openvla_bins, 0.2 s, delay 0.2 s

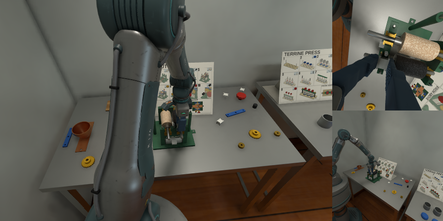R 63 62 790, 2 73 68, -10 -68 73, 24. Base. Camera 713, -2 -74 -67

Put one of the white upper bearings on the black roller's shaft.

128 128 128 128 128 128 0 128 128 128
